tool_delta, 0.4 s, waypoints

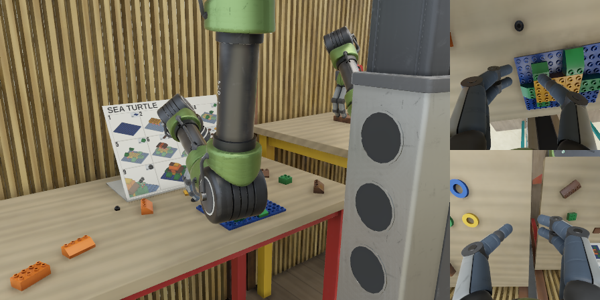R 400 216 1224, 0 100 -1, -76 0 -65, 41, tips 0 -30 145, 12 29 147, -12 29 147. L -57 384 946, 0 100 0, 94 0 33, 41, tips 0 30 146, 12 -29 147, -12 -29 147. Base. Camera 438, 0 27 96, 100 1 0

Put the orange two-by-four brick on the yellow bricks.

R500500500500500500501t500500500i500500500m500500500 L503499485500502500533t500517500i500483500m500483500 B500500500
